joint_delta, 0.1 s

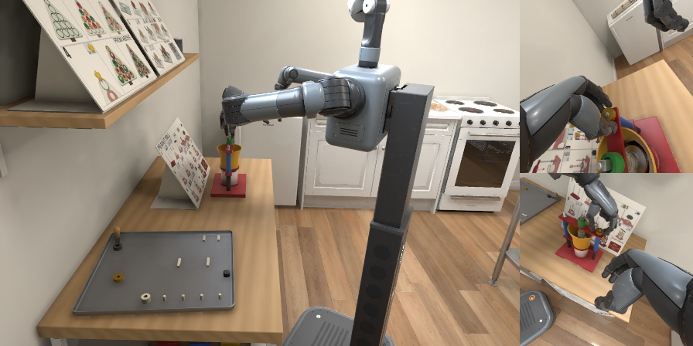R joints 24 72 -20 116 88 -73 13, 514 -255 273, -32 13 -94, 83 51 -21, 40, tips 17 18 124, 26 75 125, 6 75 124, -15 75 121. L joints 71 33 -75 88 58 -50 34, 634 -75 227, -1 0 -100, -74 68 1, 28, tips 17 -23 124, 25 -68 125, 6 -67 124, -14 -42 57. Torso joints 841. Base. Camera -257 1271 739, 44 -81 -40, -87 -49 3

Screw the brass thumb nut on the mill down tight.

R499501501500500500499499t500500500i500500500m500500500r500500500 L485463497510337377791499t500500500i500500500m500501501r500500500 B500500500
